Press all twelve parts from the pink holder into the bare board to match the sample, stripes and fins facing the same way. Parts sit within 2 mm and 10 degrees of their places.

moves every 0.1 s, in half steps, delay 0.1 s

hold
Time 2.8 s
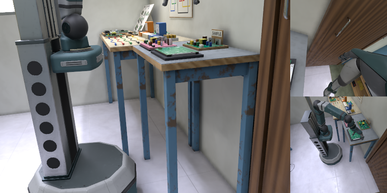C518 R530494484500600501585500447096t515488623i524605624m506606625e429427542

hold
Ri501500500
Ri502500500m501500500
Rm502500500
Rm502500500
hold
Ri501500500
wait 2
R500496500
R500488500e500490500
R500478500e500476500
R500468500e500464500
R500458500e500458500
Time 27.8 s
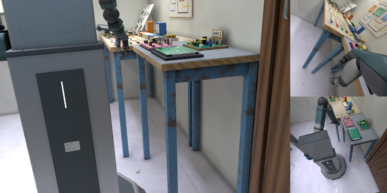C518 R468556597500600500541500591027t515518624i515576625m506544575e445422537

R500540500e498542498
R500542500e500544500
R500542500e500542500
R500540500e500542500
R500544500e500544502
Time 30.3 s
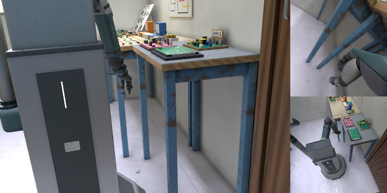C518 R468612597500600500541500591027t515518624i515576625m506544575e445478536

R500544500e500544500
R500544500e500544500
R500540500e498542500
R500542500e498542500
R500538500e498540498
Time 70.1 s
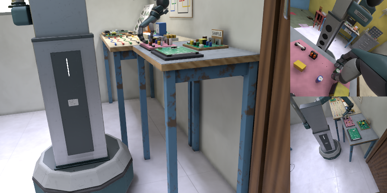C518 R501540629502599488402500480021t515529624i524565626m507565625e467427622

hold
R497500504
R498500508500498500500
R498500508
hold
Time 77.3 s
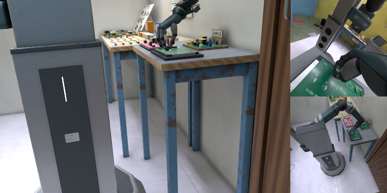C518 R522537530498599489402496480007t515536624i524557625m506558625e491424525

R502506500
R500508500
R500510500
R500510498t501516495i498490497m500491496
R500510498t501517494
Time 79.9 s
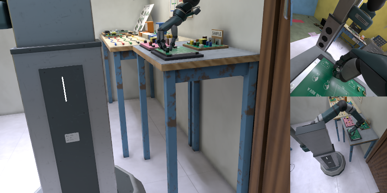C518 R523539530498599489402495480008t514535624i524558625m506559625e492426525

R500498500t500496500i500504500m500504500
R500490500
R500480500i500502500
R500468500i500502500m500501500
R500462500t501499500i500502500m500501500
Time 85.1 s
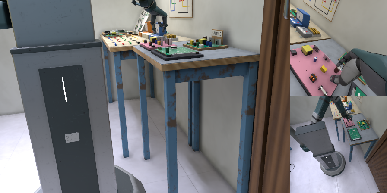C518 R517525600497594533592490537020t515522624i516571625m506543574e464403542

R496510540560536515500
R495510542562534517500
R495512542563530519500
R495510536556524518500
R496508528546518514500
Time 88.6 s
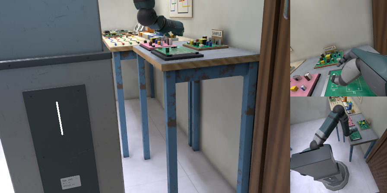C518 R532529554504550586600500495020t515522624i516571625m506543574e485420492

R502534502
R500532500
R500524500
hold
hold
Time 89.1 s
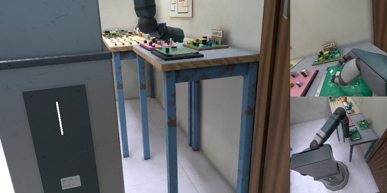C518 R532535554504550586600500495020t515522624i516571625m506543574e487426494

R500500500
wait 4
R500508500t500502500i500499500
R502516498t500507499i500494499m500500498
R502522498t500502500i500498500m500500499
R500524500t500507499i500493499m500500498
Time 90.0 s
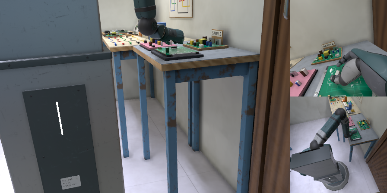C518 R532538554504550586600500495014t515526623i516568625m506543573e488429495

R498520500t500497501i499503501m500500501
R500514500
Rt499495501
R500502500t500497500
hold
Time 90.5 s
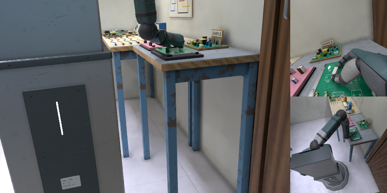C518 R532541554504550586600500495018t516523624i515571626m506543574e489431496

hold
Rt499499500
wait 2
Rt500504500i500494499
hold
Ri500494500
Rt499504500i500496500
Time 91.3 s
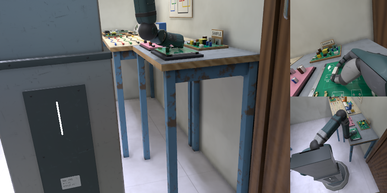C518 R532541554504550586600500495015t516525624i515567625m506543574e489431496

Rt499501500i500499500
Rt500507498i501494498m500500498
Rt501513496i502488496m500500497
hold
R502498500t500507499i501494499m500500497
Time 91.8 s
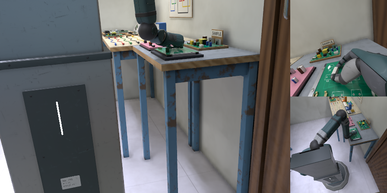C518 R532541554504550586600500495012t516527624i516565625m506543571e489431496

R502494500t500504499i500496499m500500497
R500484500m500500497
R500472500m500500497
R500462500t500506499i500494499m500500497
R500458498
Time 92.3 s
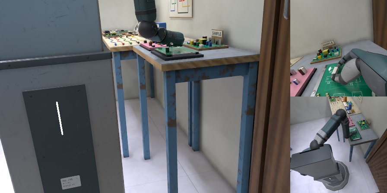C518 R532537554504550586600500495013t516526624i516566625m506544568e488427494

R500458500m500500497
R500466500
R498478502
Rm500501499
hold
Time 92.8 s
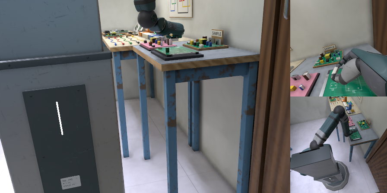C518 R532529554504550586600500495013t516527624i515566625m506544564e485420492

R500500500
hold
hold
R496496511491492492500
R489492524479484483500
R482486539467474475500
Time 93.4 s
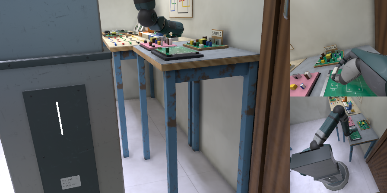C518 R531528556503556583600494501013t516527624i515566625m506544564e484419492

R476484546459468469500
R473484552456462466500
R470486553456460466500
R470488553458460465500t500507499i501493498
R470490553458458465500t500506499i501494498
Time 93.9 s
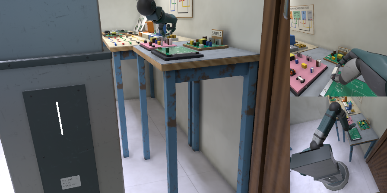C518 R524526569501584554585471543013t516527624i515565625m506544564e477413494

R470492553461456463500
R470494553461456463500t500507498i501493498
R469496553463454464500t500506499i501494499
R469498553465454464500
R469502553465454462500
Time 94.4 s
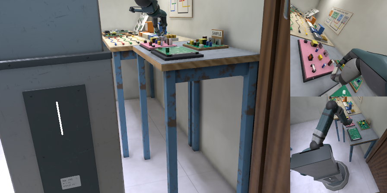C518 R517525581516595526549470582013t515526624i515565625m506544564e471413497

R467506552465452462500
R465508552467450462500
R467508550469450463500
R467510548469450463500t501507498i501493498
R467510548471450463500
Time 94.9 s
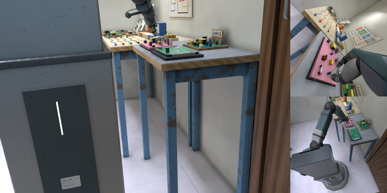C518 R510527594541591510500489599013t516527624i515565625m506544564e466417504

R471510539476458468500t501506499i501494499
R477508530484468478500t501508498i501493498m500501499
R488504516490482488500t500506499i501494499
R494502507
Rm500500501
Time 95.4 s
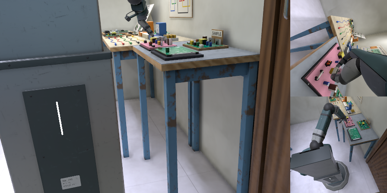C518 R506529599551585510479501598014t516527624i516565625m506545563e463421507

hold
B501500500
B510500500
B525500500
B539500500
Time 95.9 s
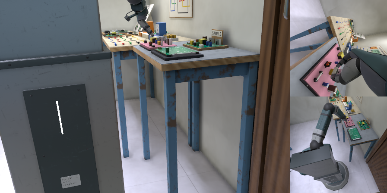C518 R505528602551585510480500598014t516527624i516565625m506545564e462421511

B544500500
B539500500
B524500500
hold
R501496494
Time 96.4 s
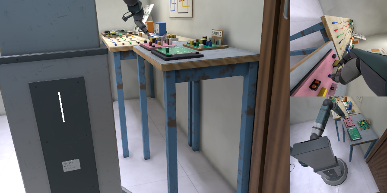C518 R502529618551585510480501598014t516527624i516565625m506545564e458421527

hold
hold
hold
hold
hold
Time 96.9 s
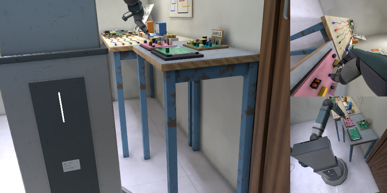C518 R502529618551585510480501598014t516527624i516565625m506545564e458421526

hold
R501508504t501507499i500493498
R501516506i501492498m500500499
R499530504502500498500t502509498i501491497
R500540502t501509498i501491498
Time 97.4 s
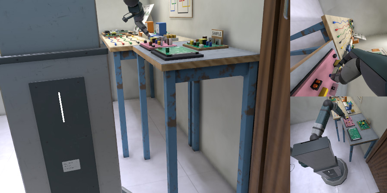C518 R502533619552585511479500598013t516526624i515565625m506545563e459424527

R500538500
R500530500500500500500
R500520500
R500512500
R500506500
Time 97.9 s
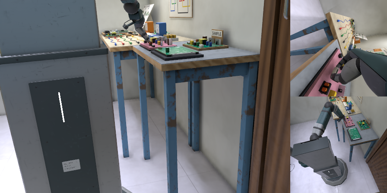C518 R502539619552585511479500598013t517527624i515565625m506545563e460429529

hold
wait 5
R500502500498498500500
R500504502496496497500
hold
hold
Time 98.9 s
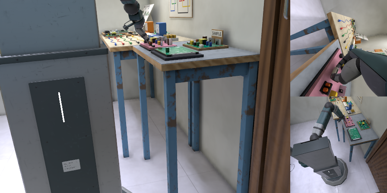C518 R502540619553584510478502597013t517527624i515565625m506545563e460430530

R500502500
R500504500
R500506500
hold
R500506500t500511497i502489497
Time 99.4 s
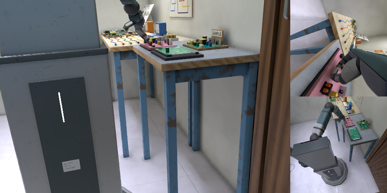C518 R502540619553584511478502597013t516527624i515565625m506545563e460430530

Rt500513497i502487496
R500506498t500515496i502486495
Rt501517495i503484495
R500506500t501519494i503482494
Rt502520494
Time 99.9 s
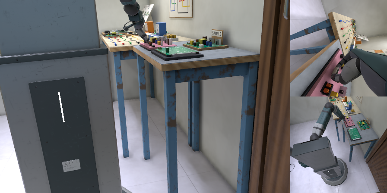C518 R502541619553584511478501597013t515527624i515564625m506545563e460430530

hold
hold
R500500500
R500496500
hold
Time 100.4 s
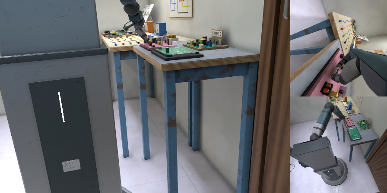C518 R502540619552584511478502597012t515527624i515564625m506545563e460430530

Rt501513497i502487497
R498498500t501508498i501492498
hold
R500500500
R500504500
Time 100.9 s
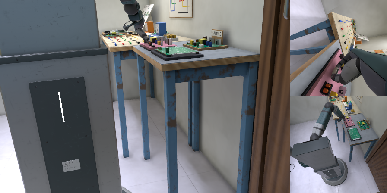C518 R501540619552584511478502597013t515527624i515565625m506545563e460430530

R500506500
R500504500
R500506500t501510498i502491498
Rt501512497i502489497
Rt501514496i502487496
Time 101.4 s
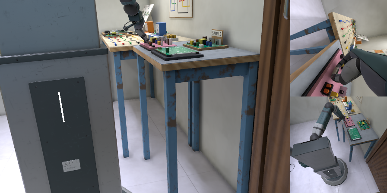C518 R501541619553584511478501597013t515526624i515565625m506545563e460430530

Rt502516496i502485495
Rt502518495i503483495
Rt502520494i503482494
hold
hold
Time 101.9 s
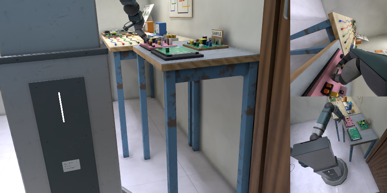C518 R501541619553584511478501597013t515527624i515564625m506545563e460430530

R500500500
R500496498
R502496498
R502496498t502514497i502488497
Rt501509498i501492498
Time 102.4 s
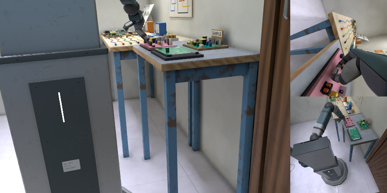C518 R502540619552584511478502597013t515527624i515564625m506545563e460429530

hold
hold
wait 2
R500500498
R500502498
R500502498
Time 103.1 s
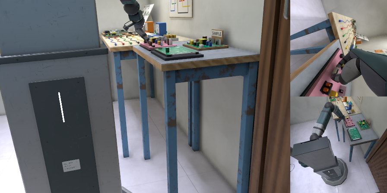C518 R502540618553584510478502597013t516527624i515565625m506545563e460429530

hold
R498504500
R500504500
R500504500
R500506500t501511498i502489497
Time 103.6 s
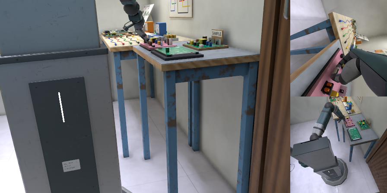C518 R502541618553584511478502597013t516527624i515565625m506545563e460430530

Rt501513497i502487496
Rt501515497i502486496
Rt502517495i503484495
Rt502519494i503482494
Rt502520494
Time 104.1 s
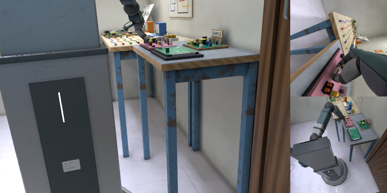C518 R502541618553584511478502597012t515527624i515564625m506545563e460430530

Ri503481494
hold
hold
R502500500
R502496500
